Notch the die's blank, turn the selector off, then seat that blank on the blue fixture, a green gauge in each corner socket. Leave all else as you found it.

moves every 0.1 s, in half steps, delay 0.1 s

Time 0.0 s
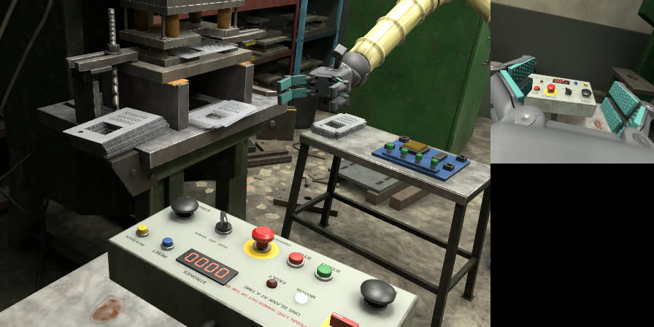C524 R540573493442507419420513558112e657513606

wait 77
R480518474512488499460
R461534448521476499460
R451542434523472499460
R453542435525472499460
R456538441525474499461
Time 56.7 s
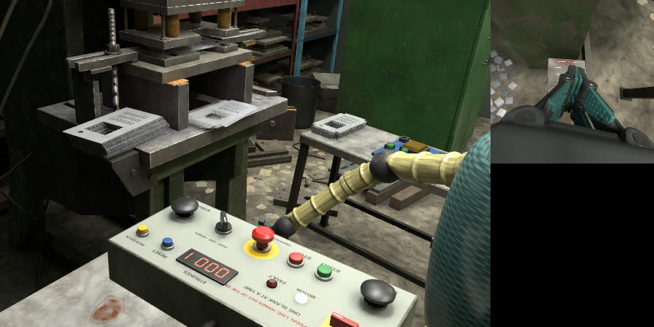C524 R538800693457574551577500564000e641670632

R525404457
R530406450
R531402449
R530404446
R530406446
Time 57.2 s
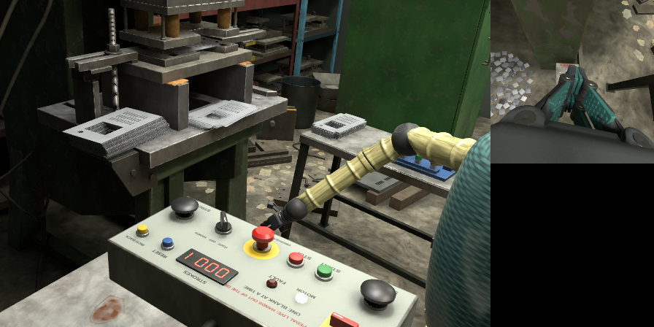C524 R545772682456574552577500564000e659649643

R532404447
R531404449
R530406446
R530406446
R532404447
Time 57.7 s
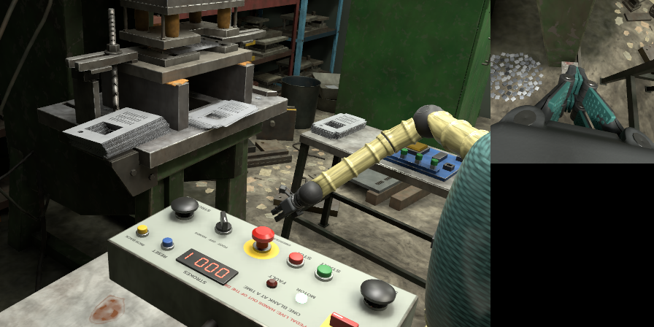C524 R554747667456574552576500565000e676633647

R532404447e562464503
R529410449
R517446468
R506482489
hold
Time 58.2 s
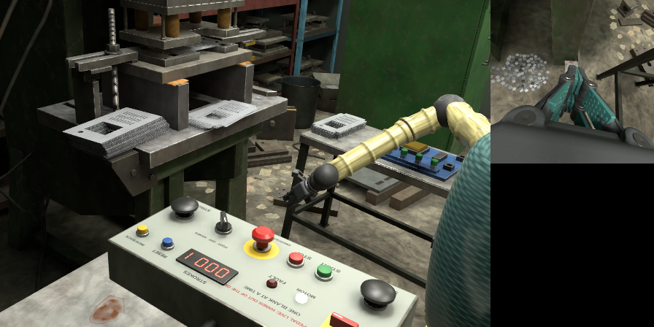C524 R561724654456574552576500565000e690624648

hold
hold
hold
hold
hold
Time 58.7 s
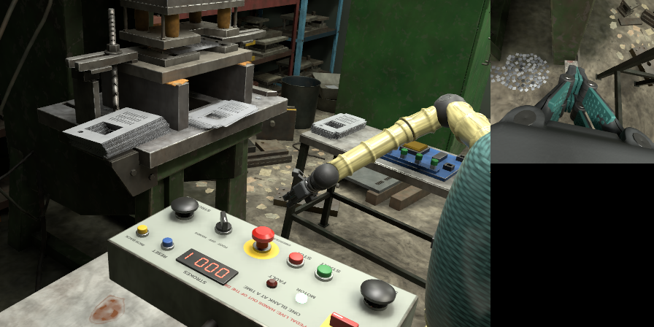C524 R561724654456574552576500565000e690624648

hold
hold
hold
hold
hold
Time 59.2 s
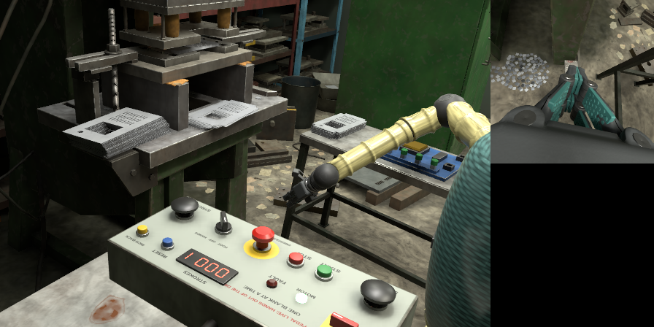C524 R561724654456574552576500565000e690624648

hold
hold
hold
hold
hold
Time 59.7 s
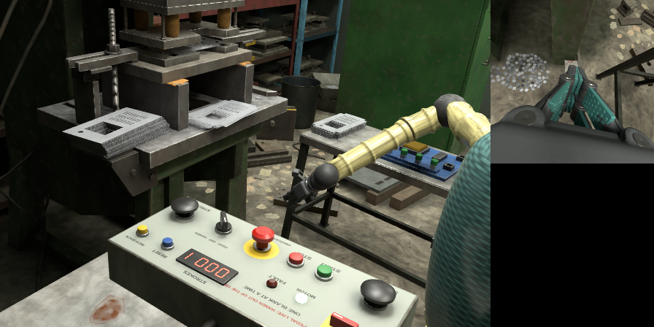C524 R561724654456574552576500565000e690624648

hold
R486474461499486502537
R475450422499472502500
R471440408499468502500
R471444408499466502500
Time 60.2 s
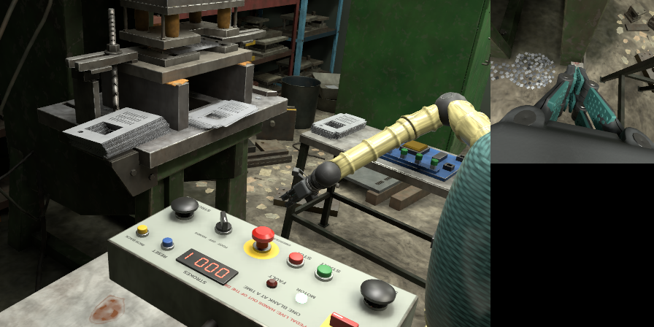C524 R559719646451574547569501572010e691622648

R470444410499466502500
R471442408499466502500
R471442408499466502500
R471442408499466502500
R471442408499466502500e483472498
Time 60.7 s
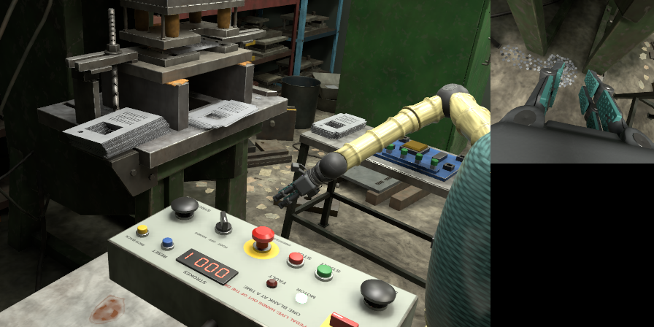C524 R551704621438573529544502590037e689615647

R471442408499464502500e481470497
R471442408499464502500e473464495
R471442408499466502500e467458494
R471442408497466501500e463454492
R471442408497466501500e460454490
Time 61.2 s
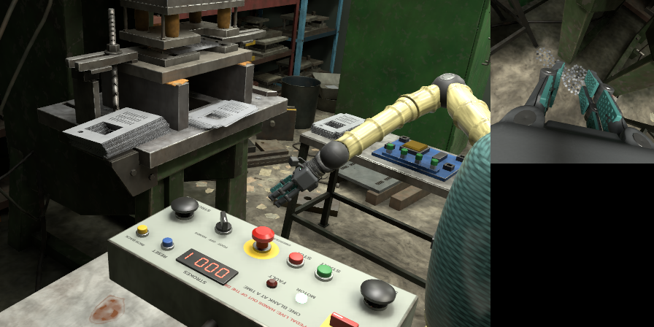C524 R543688597431572507513503599037e682605646

R471442408499466502500
R471442408499466502500
R473442409499466502500
R473442409499466502500
R473442409497466501500
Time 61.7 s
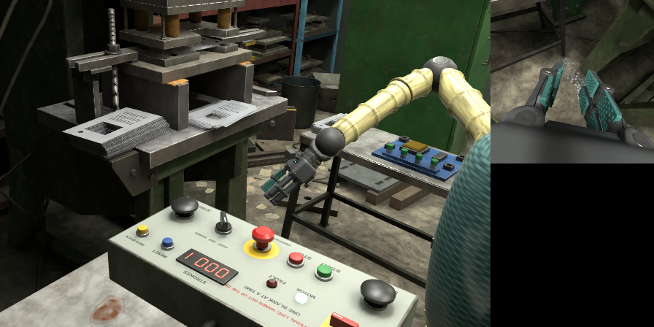C524 R536673572431571485482503598037e670591643

R472442407497466501500e445434467
R473444409499466502500e445442467
R473444409499466502500e446454470
R473442409499466502500e448474475
R473442409499466502500e446500483
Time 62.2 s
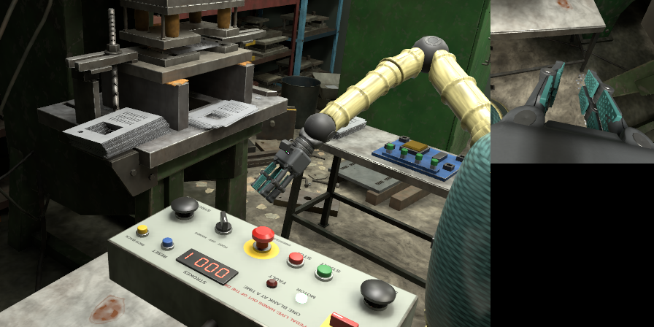C524 R528657547438570464452503588037e655574634

R475444410497466501500
R474444407497464501500
R473444409499466502500
R473442409498466504500
R474442407496466503500
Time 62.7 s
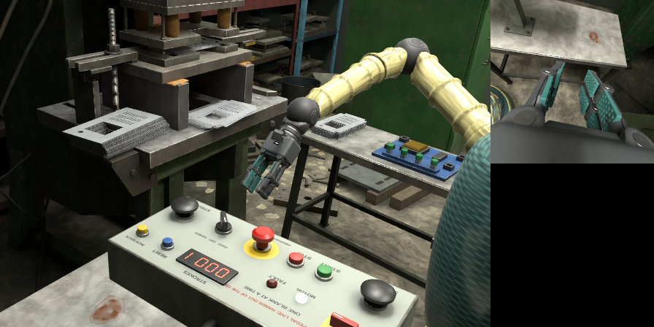C524 R520640520454569445425503566037e634579629

R475444410497466501500
R475444410499466502500
R474444407498466504500
R475446410496468503500
R475446410497468501500
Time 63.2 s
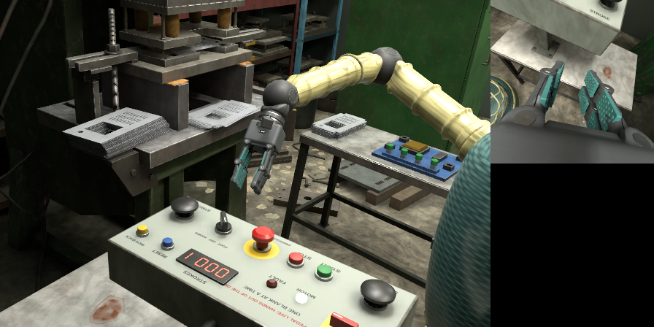C524 R513626498471568433409502541037e616584621

R475444410499466502500
R475446410499466502500
R475444410497468501500
R475446410497468501500e422500412
R475446408499468502500
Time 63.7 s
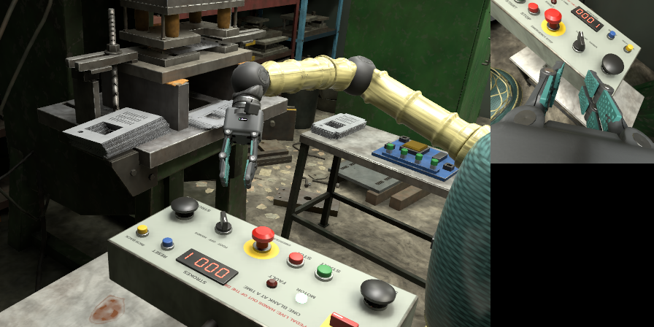C524 R506611473493567426401501511037e592588603

R476450407498468504500
R484478413499474502500
R493510427499484502500
R500534444
R502550461
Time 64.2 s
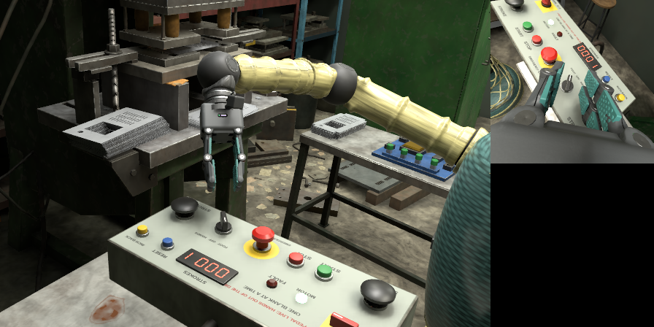C524 R501602450512567426401500484037e574589579

R504556479
R503550486500500500500e496520503
R501528494e499508502
R502510496e500500500
hold
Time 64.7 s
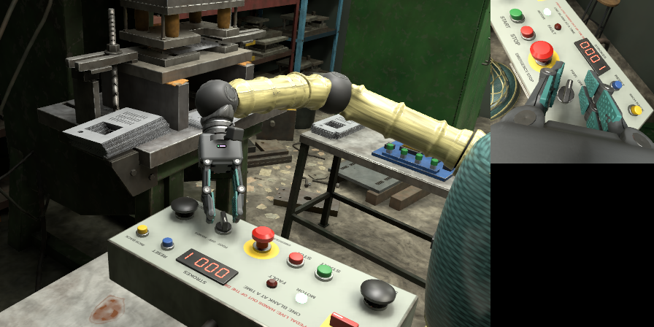C524 R501614443512566426401500484037e572594577

hold
hold
hold
hold
R501500503
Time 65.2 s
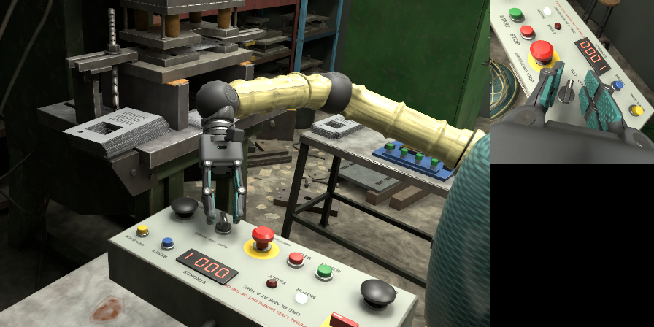C524 R502615443512567426401500484037e572594577

hold
hold
hold
hold
hold
